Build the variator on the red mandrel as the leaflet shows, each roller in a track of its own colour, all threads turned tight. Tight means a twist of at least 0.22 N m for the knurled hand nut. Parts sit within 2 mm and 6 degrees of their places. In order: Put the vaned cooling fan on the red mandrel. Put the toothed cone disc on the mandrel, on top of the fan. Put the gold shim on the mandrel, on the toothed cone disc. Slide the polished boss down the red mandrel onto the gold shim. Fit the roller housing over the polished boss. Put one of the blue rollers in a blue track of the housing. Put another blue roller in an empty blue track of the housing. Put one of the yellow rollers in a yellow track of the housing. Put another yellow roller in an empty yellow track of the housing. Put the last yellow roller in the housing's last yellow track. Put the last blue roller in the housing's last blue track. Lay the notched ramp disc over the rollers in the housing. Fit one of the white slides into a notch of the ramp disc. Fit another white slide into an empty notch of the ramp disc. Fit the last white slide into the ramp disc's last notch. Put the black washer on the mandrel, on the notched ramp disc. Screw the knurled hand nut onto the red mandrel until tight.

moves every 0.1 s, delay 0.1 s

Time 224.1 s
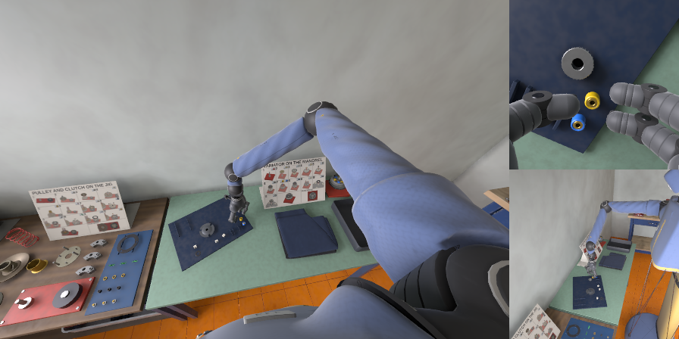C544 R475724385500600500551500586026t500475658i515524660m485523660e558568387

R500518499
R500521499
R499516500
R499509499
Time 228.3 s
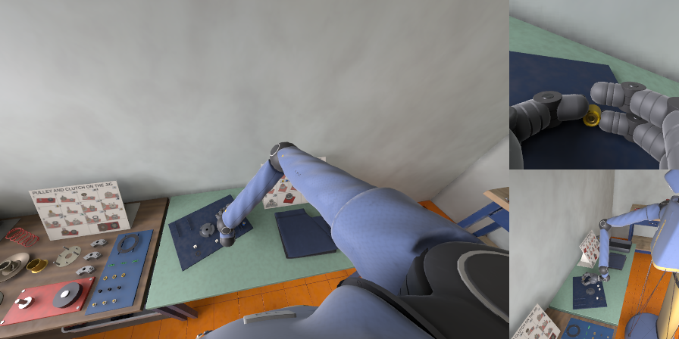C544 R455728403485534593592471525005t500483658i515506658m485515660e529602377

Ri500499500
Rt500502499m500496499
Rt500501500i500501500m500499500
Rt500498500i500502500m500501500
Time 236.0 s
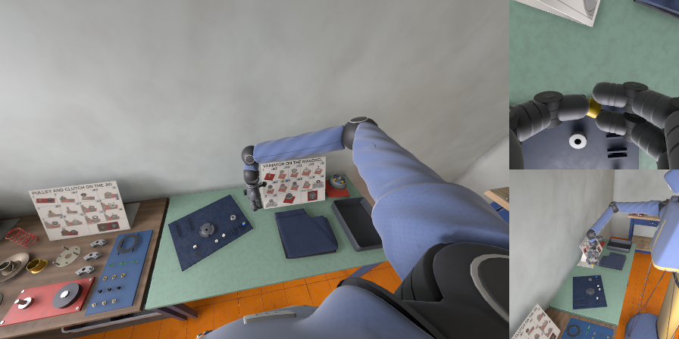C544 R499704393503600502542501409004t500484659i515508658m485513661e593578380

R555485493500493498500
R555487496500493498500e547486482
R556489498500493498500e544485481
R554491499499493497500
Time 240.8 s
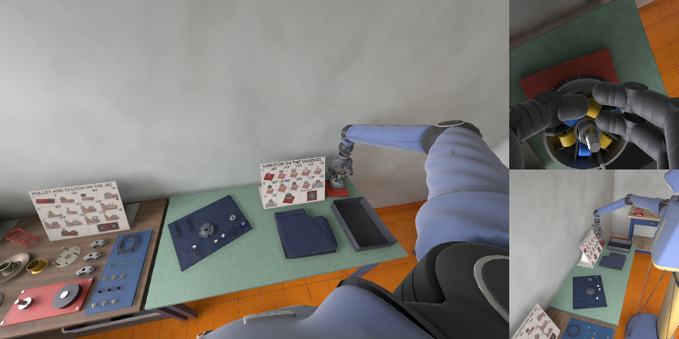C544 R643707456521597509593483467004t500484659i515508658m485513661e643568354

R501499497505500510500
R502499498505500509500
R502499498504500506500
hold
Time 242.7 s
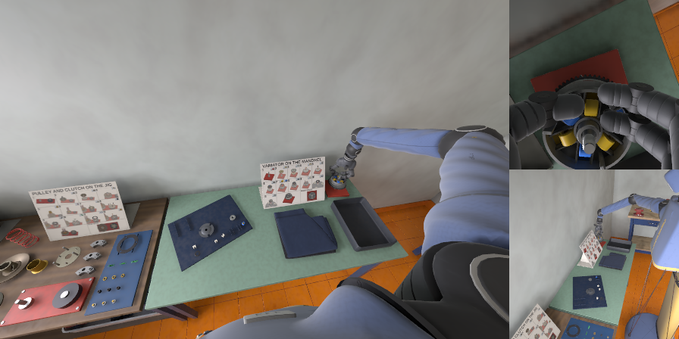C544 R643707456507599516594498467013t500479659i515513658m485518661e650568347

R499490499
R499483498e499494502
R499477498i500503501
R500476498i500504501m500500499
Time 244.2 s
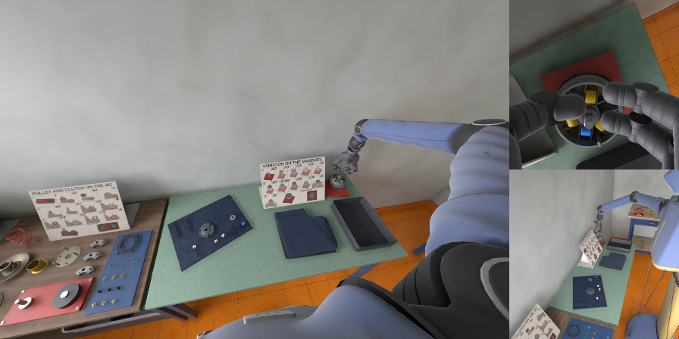C544 R643696456508598516594498467014t500481658i515517660m485518660e653562344

hold
R498493491500501500500t500494500i500506500m500506500
R496488482500502500500
R494488467500503501500
R491493454499504501500
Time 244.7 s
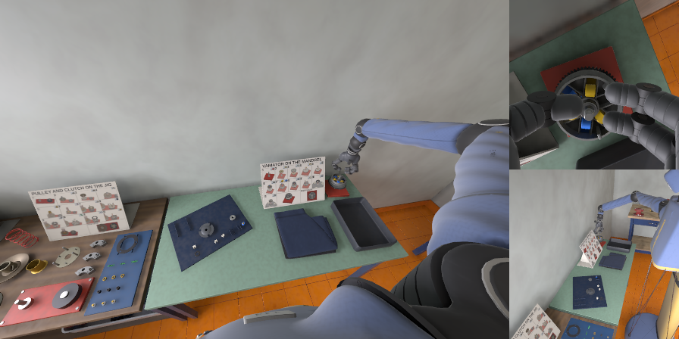C544 R643694452508598516594498466022t500477658i515521660m485521660e656561341

R490496446499505502500
R487496445499506502500i500501500
R484496445499506502500
R478497446498506502500
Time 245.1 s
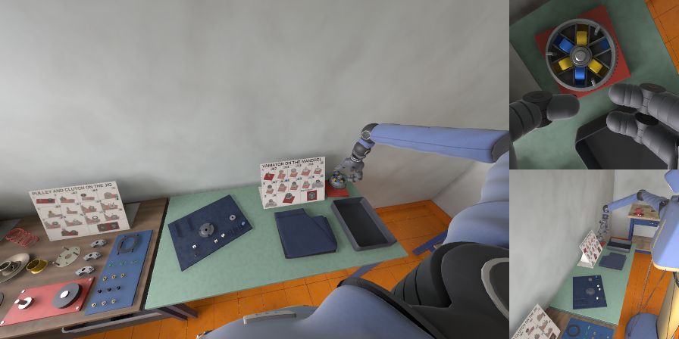C544 R639692433507599515591499459026t500475658i515523660m485524660e667559328

R471498451498506502500
R464498456498506502500e506498490
R456498463498506502500e500499500
R451498470498506502500e496501507
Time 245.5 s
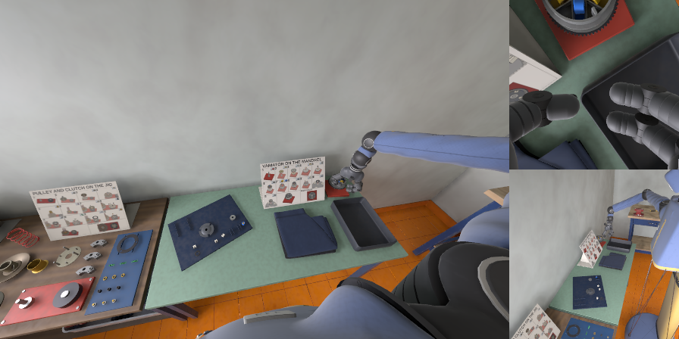C544 R628691412506599513588501452027t500475658i515524660m485524660e673558318

R447500475498506502500e492503514
R446500481498506502500e487504521
R444500485498505501500e483504527
R443500488499505501500
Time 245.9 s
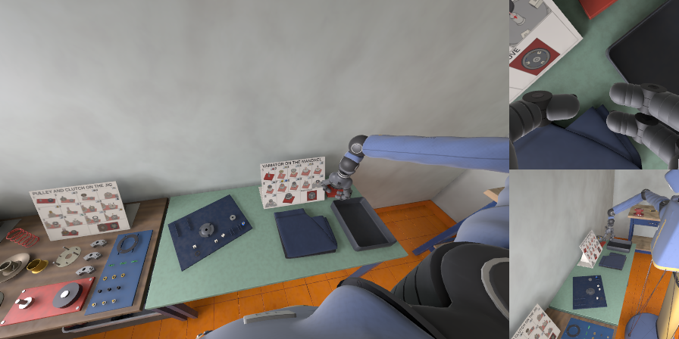C544 R607691402505599511583502444027t500475658i515524660m485524660e671558323

R443500488499505502500
R443500487498506502500
R444499487498505501500
R443500488499505501500e471508533
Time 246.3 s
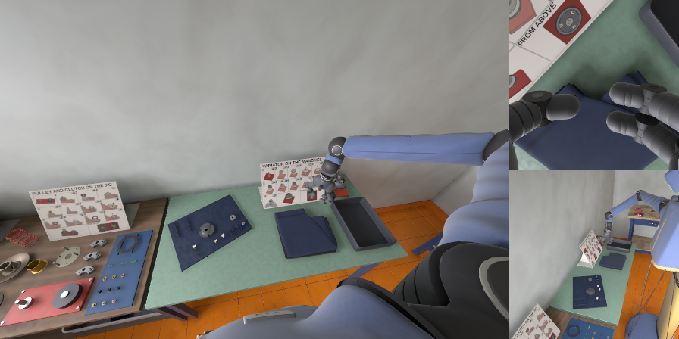C544 R584692397504600509578502438027t500475658i515524660m485524660e662561335

R444500488499505501500e471505532
R443499488499506501500
R443500487499506501500
R443500487499505501500
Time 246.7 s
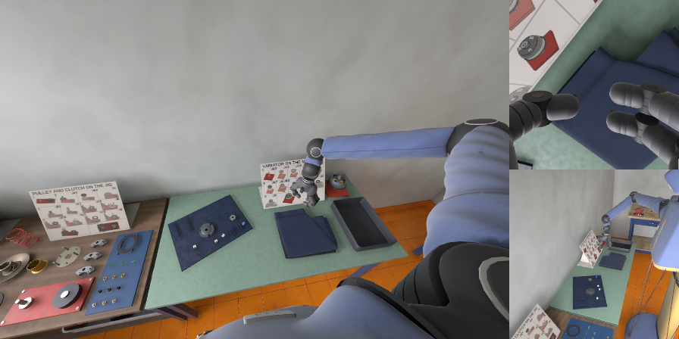C544 R561692392504600507573502432027t500475658i515524660m485524660e650564349

R444500488499505501500
R444501488499505501500e462508529
R444505488499505501500e459511528
R445508489499505501500e457513526
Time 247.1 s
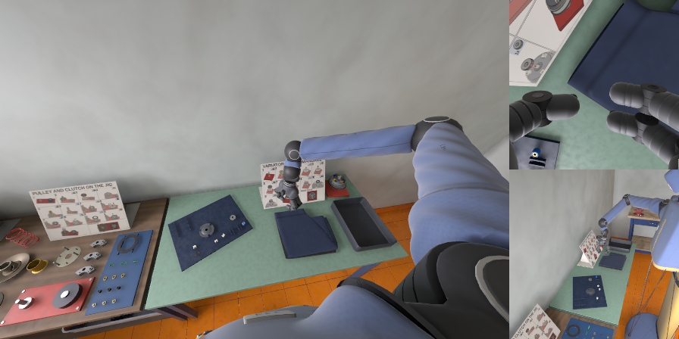C544 R538693387503600505567502426027t500475658i515524660m485524660e633568362

R446513489499506501500e457517523
R448517489499506501500e457519520
R449522489499506501500e458522517
R450525490499506501500e458525514
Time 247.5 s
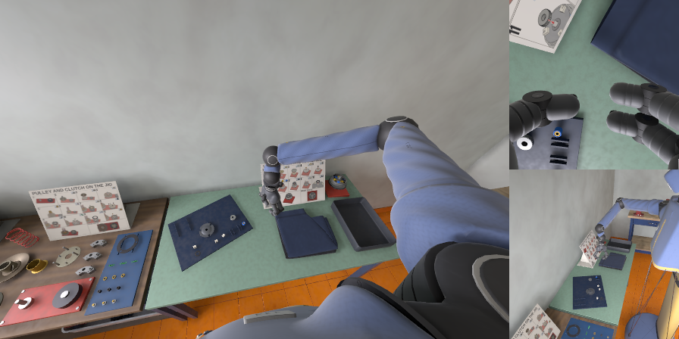C544 R516699382502600503561501421027t500475658i515524660m485524660e614574372

R453530490499505501500e458526511
R456532492499505501500
R460534493500505501500
R465532493500505502500
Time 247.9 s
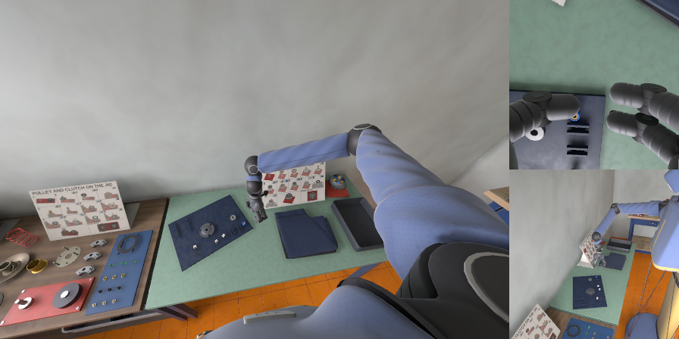C544 R497712379502600501554500416027t500475658i515524660m485524660e595585378

R474525494500504502500
R482517496
R491508498
hold
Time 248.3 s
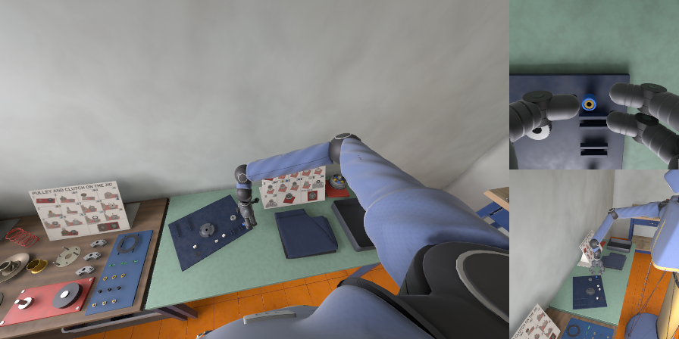C544 R485723377500600500550499413027t500475658i515524660m485524660e584594378

hold
hold
hold
R499499499
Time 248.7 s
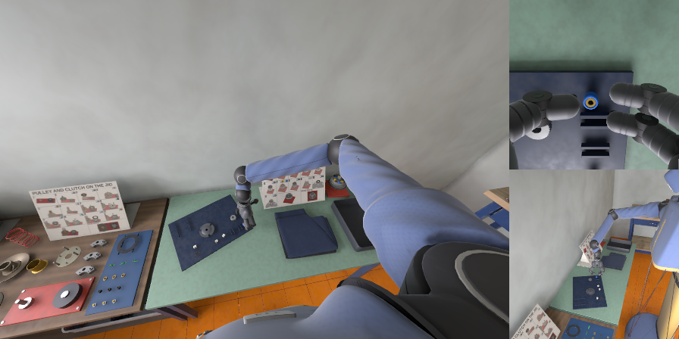C544 R484724377500600500550500413027t500475658i515524660m485524660e583595378

R499499500
hold
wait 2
R499509499
R499518499
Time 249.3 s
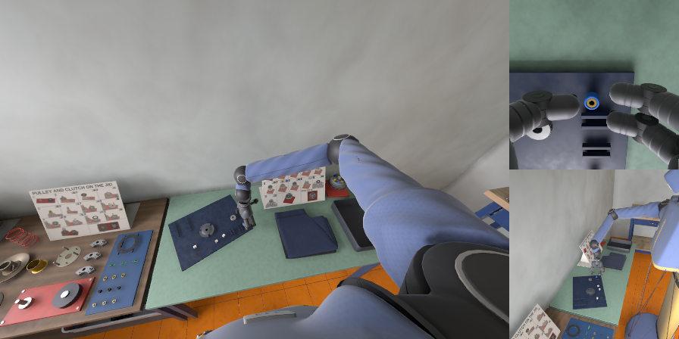C544 R484724377500600500550500413027t500475658i515524660m485524660e584595378

R500521498
R500516499
R500510498
hold
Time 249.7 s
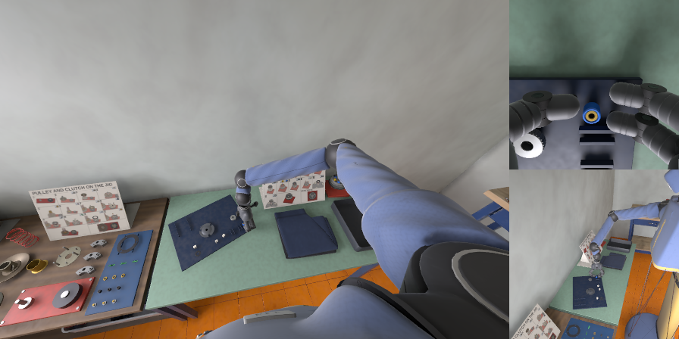C544 R484732377500600500550500413027t500475658i515524660m485524660e582599377

R500501499t500500501
hold
Rt500504501i500497501m500497501
Rt500505501i500496501m500496501
Rt500505500
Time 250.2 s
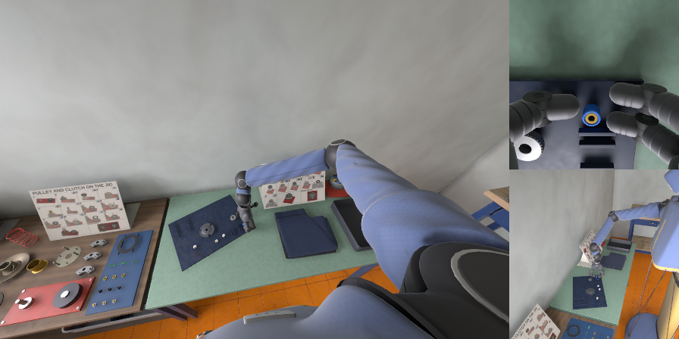C544 R484732377500600500550500413026t500475658i515524660m485523660e582600377

Rt500504500i500495500m500495500
Rt500503500i500495500m500495500
Rt500503500i500495500m500495500
Rt500503500i500495500m500495500
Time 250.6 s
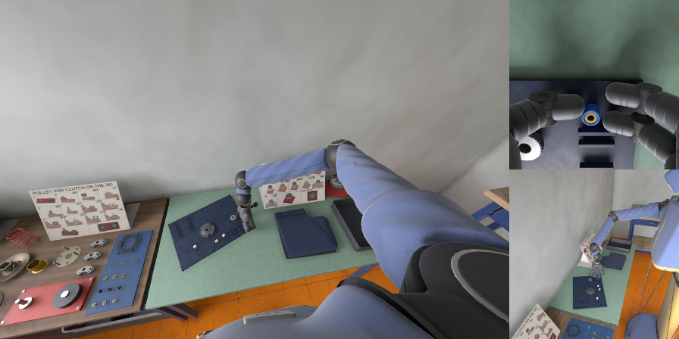C544 R484732377500600500550500413017t500480658i515519660m485519660e582600377

Rt500503500i500495500m500495500
Rt500503500i500495500
Rt500499500i500495500m500501500
Ri500495500m500501500
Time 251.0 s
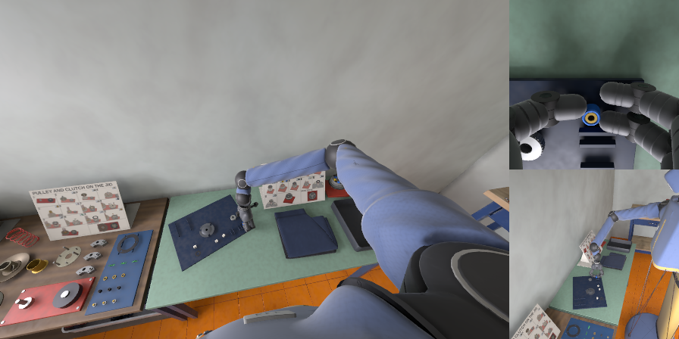C544 R484732377500600500550500413011t500481659i515514660m485516660e582600377

Ri500495500
hold
Rt500500501i500499501
Rt500502500i500501500m500499500
Rt500504499i500500499m500498500
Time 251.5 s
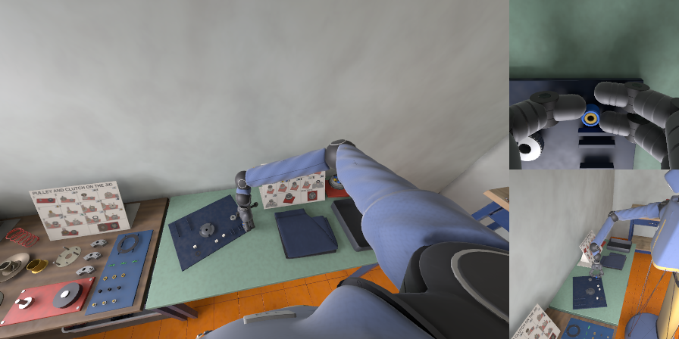C544 R484732377500600500550500413010t500481658i515509660m485516659e582600377

R500500499500500499500t500505498i500498499m500497499
R498493498501501493500e477493508
R494485499501503489500i500497499m500496499e457481515
R486479501499511494500t500504499m500495499e466478513
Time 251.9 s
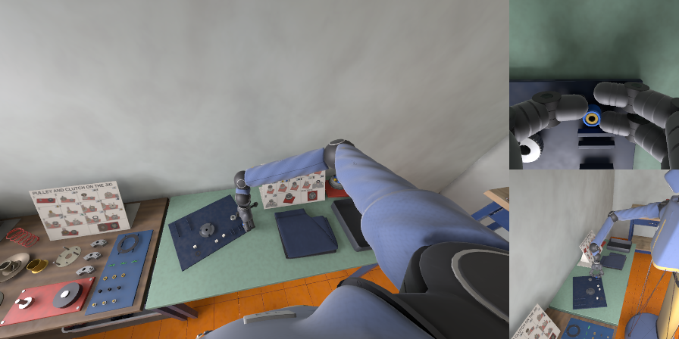C544 R484731377503600500549499413007t500483658i515509659m485516659e578598378

R482480503496522501500e492487505
R478482503492532508500i500499500e513503497
R474484503489537511500t500505498i500498500m500494498e524513492
R472487505486541512500e524518490
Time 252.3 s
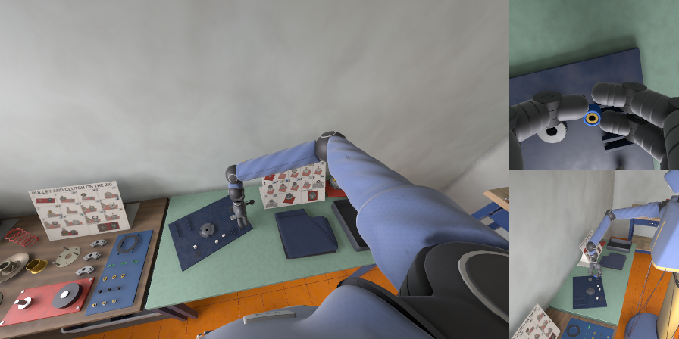C544 R478724378503600493523493403006t500483659i515507658m485516660e574594380

R470492505484542511500e520522488
R469495505481542509500
R468497504479541508500
R469499504476539506500
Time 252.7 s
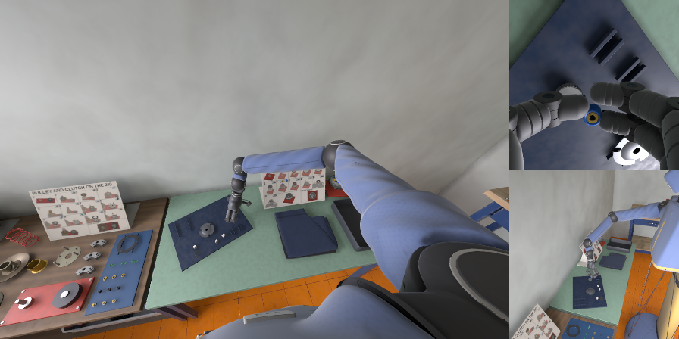C544 R465720379480595476468470410005t500484659i515505658m485516660e580602376

R470499504474538504500
R469499504471537503500
R469499503470535501500
R469500503468533500500
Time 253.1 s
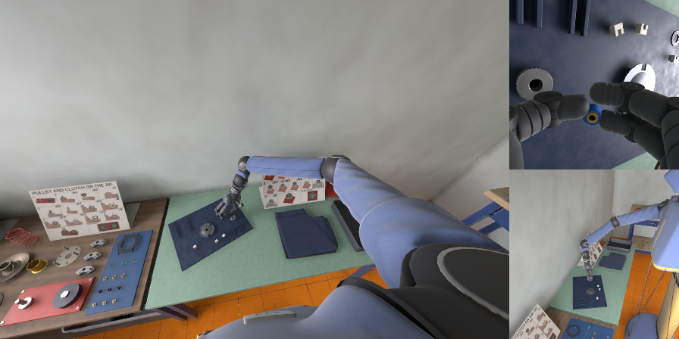C544 R451720381458581460431442456004t500484659i515505658m485516660e581615370

R469501503466531498500
R469505503464528497500
R469508503463526496500
R471511502464522496500
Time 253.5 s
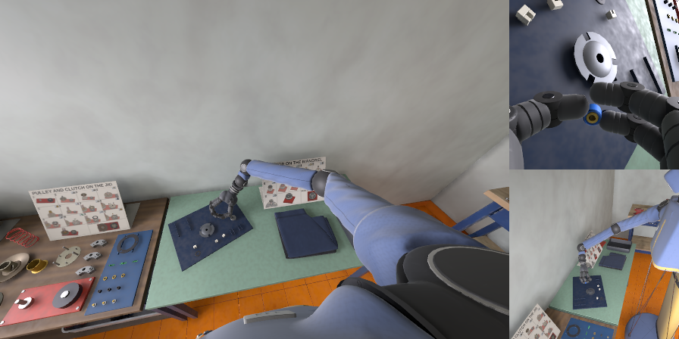C544 R438720383439560448423440520004t500484659i515505658m485516660e571629363

R474511501468517496500
R480511500474512496500e448505498
R486510500482508497500e455497502
R493510501491504498500e468494503
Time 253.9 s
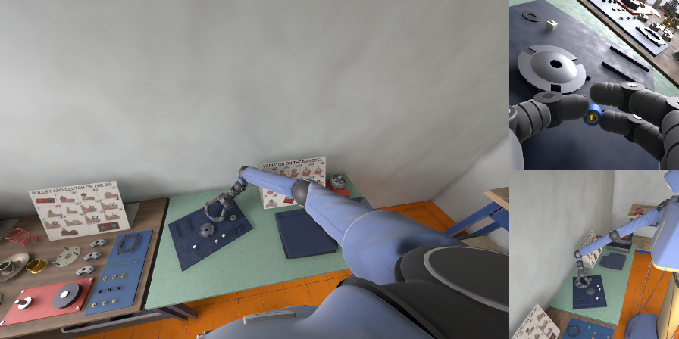C544 R428724384429538441430465562004t500484659i515505658m485516660e551636359

R497510499t500504498e479495503
R500506499t500502499i500502501m500495499e488496502
Rt500502499i500501501m500495498
Rt500503499
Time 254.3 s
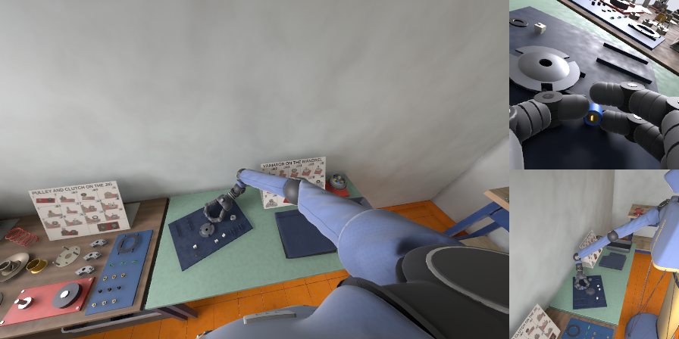C544 R426727385427534441432472568004t500484658i515505658m485516660e544635360

hold
Ri500499499m500496498
Rt500501500i500500499m500498500
Rt500499500i500501500m500501500
Rt500498500i500503500m500502500
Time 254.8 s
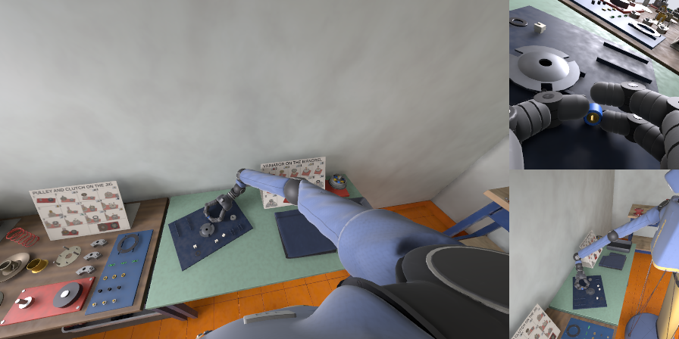C544 R426727385427534441432472568005t500484658i515506658m485516660e544635361

Rt500496500i500504501m500504500
Rt500495500i500505500m500505500
Rt500490501i500514501m500509500
Rt500489502m500506500
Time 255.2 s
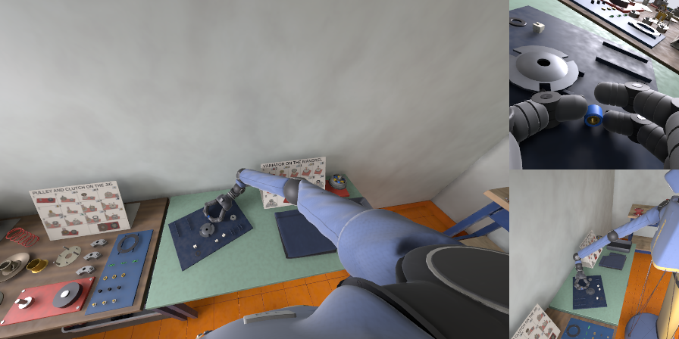C544 R425727385427535441432473568011t500482657i515510659m485520660e544635361

R502503497t500488502m500502500
Rt500488504
Rt500488504m500498500
Rt500488504
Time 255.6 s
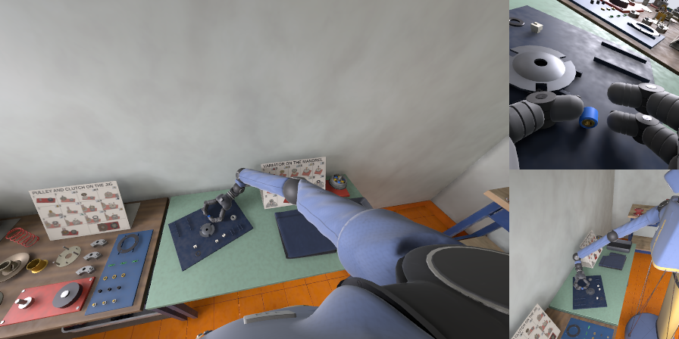C544 R425727386427535441432473568022t500478656i515522660m485524660e543634361

R504503495t500488504
R503496495505499498500t500487504
R503488495510498495500
R502486497520494495500
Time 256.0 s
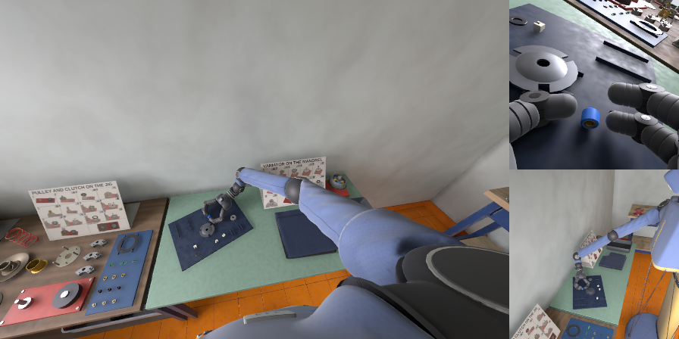C544 R426726385429539441430472566031t500469660i515522660m485523660e546634361

R500488500529489496500t500504500
R498492501535483494500t500510498
R497493502538478492500t500510498
R497494502539474490500
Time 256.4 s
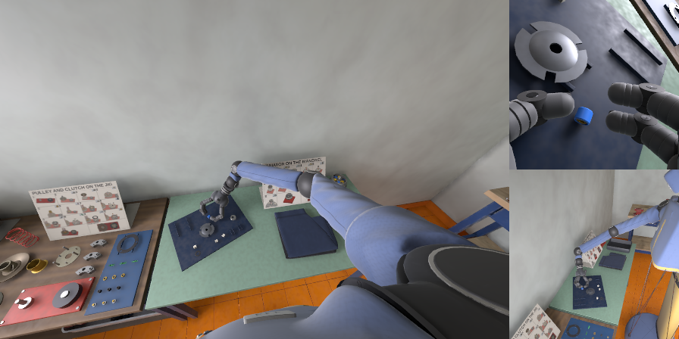C544 R426723385443567452418456536028t500471660i515522660m485523660e558629364

R498494501537472488500t500503499
R498494501534470485500
R497494501531468483500e451455520
R498495501526470482500e444459515
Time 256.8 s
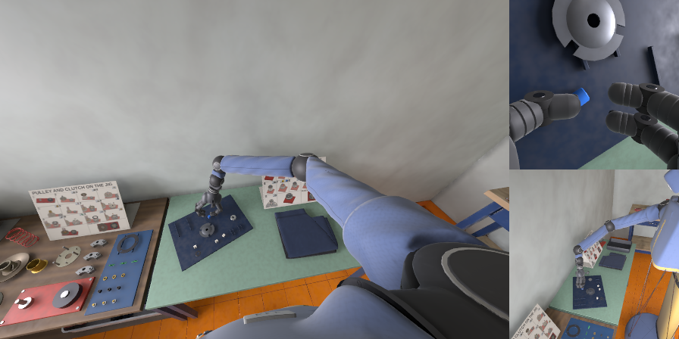C544 R426723387472593476408467478024t500476659i515522660m485523660e551613373

R498496500520474483500e445467508
R498496500515480486500
R499497500510486489500
R501498499505493493500
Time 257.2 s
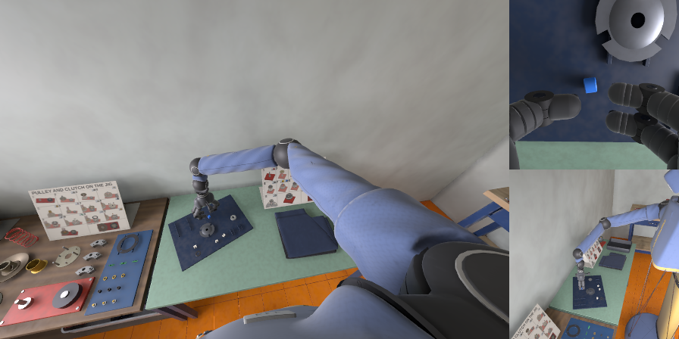C544 R427722388496600497418495442024t500476658i515522660m485523660e533599378

hold
R500499499
hold
hold
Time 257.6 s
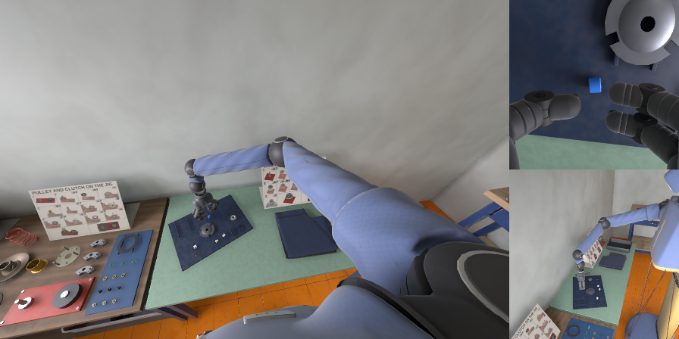C544 R427722388500600500421500439024t500476658i515522660m485523660e527597378

hold
R498499497
hold
hold
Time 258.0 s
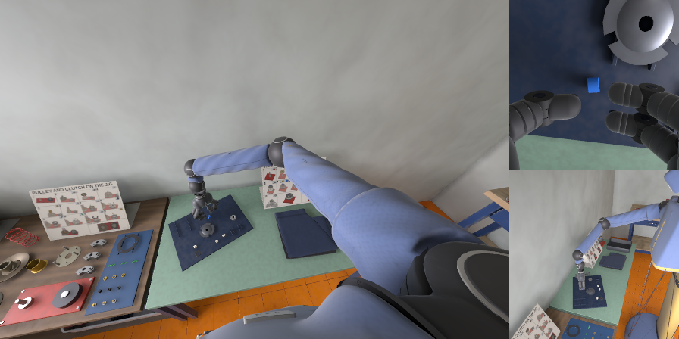C544 R427722388500600500421500439024t500476658i515522660m485523660e527597378

hold
R500502499500497500500
R500505499500494500500
R500508499500492500500
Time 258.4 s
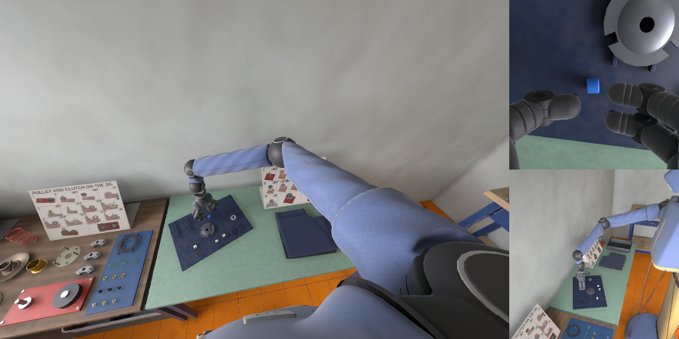C544 R427723388500600500422500437024t500476658i515522660m485523660e527598378

R499510500500492500500
R499512499500494500500
R500513499
R500509499
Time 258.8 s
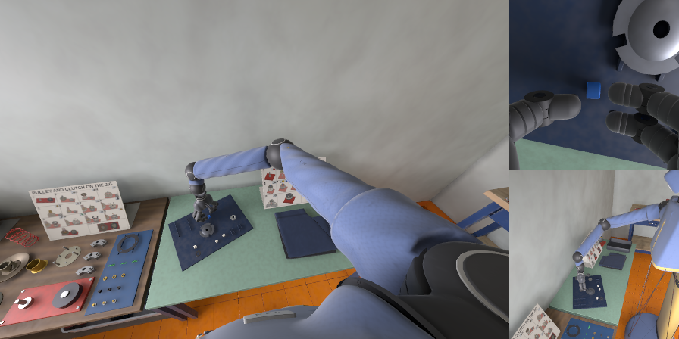C544 R426727388500600499429500430024t500476658i515522660m485523660e525599377

hold
R500498499
hold
Rt500503500i500496500m500496500
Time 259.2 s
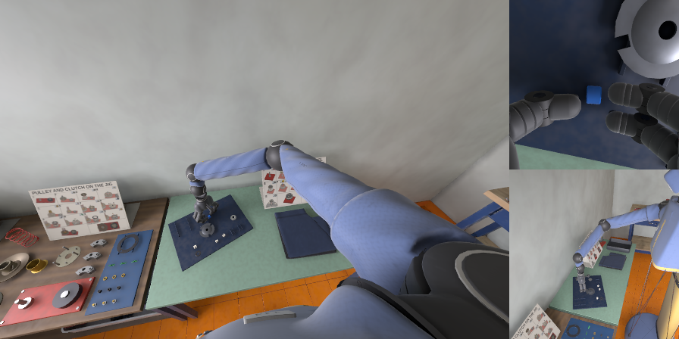C544 R427729388500600500429500430024t500476658i515522660m485523660e525600376

Rt500504500m500495500
Rt500504500i500496500m500495500
Rt500504500i500495500m500495500
Rt500503500m500495500
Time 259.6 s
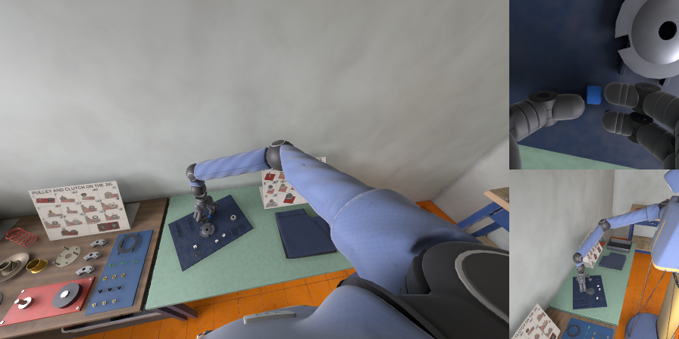C544 R427729388500600500429500430016t500480659i515518660m485518660e525600376

Rt500503500i500496500m500495500
Rt500504500i500495500m500495500
Rt500504500m500495500
Rt500499500i500501500m500495500
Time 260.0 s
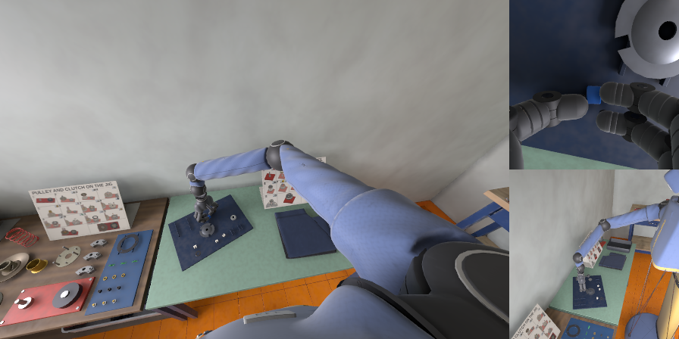C544 R427729388500600500429500430008t500483659i515514660m485513660e525600376

Ri500501500m500495500
Rt500502498i500498499m500500499
Rt500504498i500496499m500500499
Rt500505498
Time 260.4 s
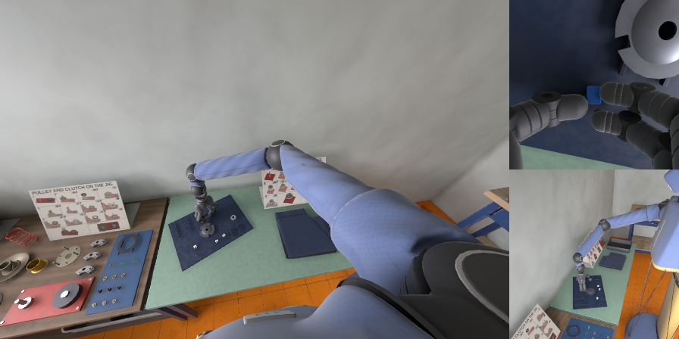C544 R427729388500600500429500430006t500483658i515514660m485509660e525600376

R499495499i500496499m500499499
R499490499
R499487499i500495498
R500487498t500503499m500499500
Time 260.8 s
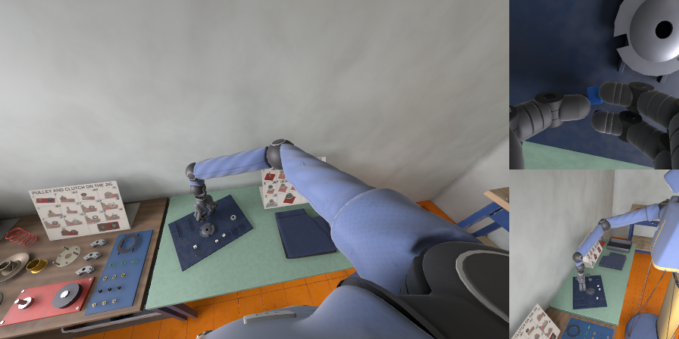C544 R426727388500600500429500430004t500485658i515514661m485508659e525599377

R500491498
hold
hold
hold
hold
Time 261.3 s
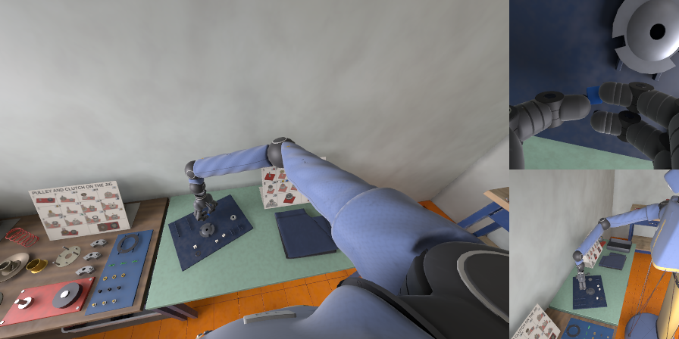C544 R427724388500600500429500430003t500485658i515514661m485508659e526598377

hold
R500498500
hold
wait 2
R505491499500502500500
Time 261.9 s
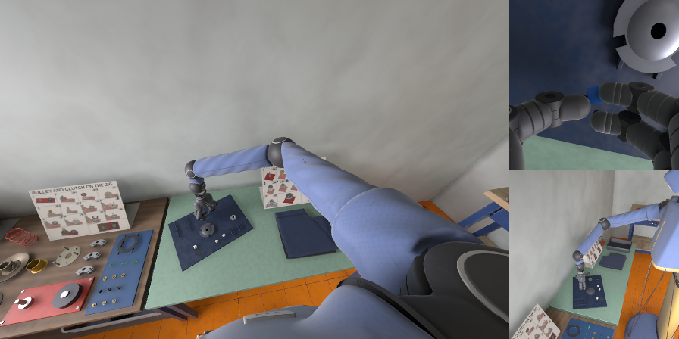C544 R427724388500600500429500430003t500485658i515514661m485508659e526598377

R513484499501504500500i500494497m500499500
R528482499501508500500
R542484499501512499500e540490509
R551485500501514499500e543478512
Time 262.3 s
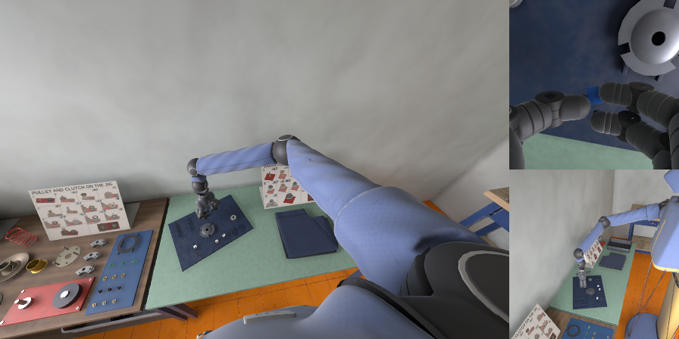C544 R433719388500600501425501434003t500485659i515513661m485507659e534596379

R553484500501514499500e545477510
R553484499500515499500e549487505
R554485499500515499500e548484504
R554485499501515499500e543474505
